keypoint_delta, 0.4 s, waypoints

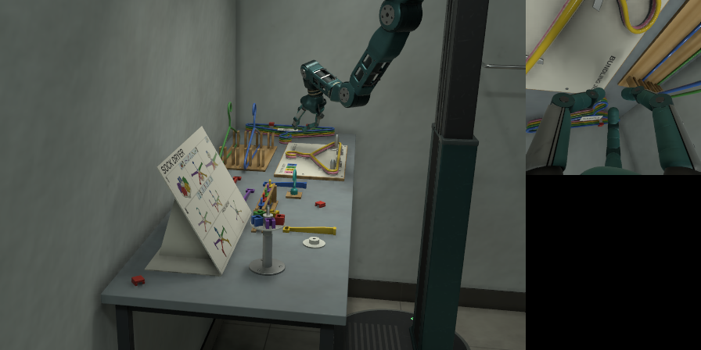R 155 572 2454, -41 86 31, -88 -46 10, 30, tips 0 -23 152, 20 12 152, -20 12 152. Base. Camera 1528, 0 30 95, 100 -1 0

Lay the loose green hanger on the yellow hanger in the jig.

R424467503476472546530453590t500500500i500500500m499500500 B500500500
